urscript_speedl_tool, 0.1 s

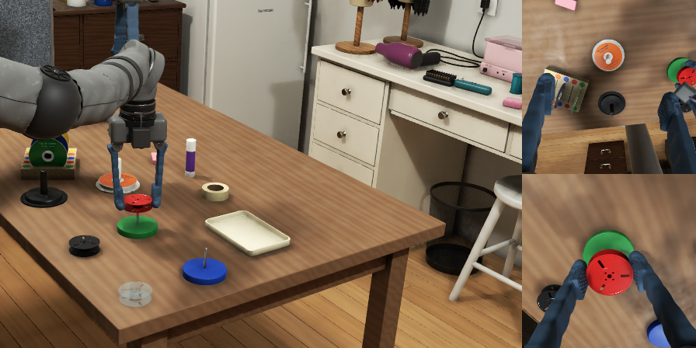R -187 618 1374, 1 100 -2, 96 -1 29, 49. L -241 404 1581, 0 100 0, 35 0 -94, 124. Camera 680, 3 37 93, 100 -7 0

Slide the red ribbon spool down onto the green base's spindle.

speedl(in_tool([-0.001, -0.001, 0.024, 0.00, 0.00, 0.00]), a=5) # right
rq_move(166) # right
speedl(in_tool([0.000, 0.000, 0.000, 0.00, 0.00, 0.00]), a=5) # left
rq_move(0) # left
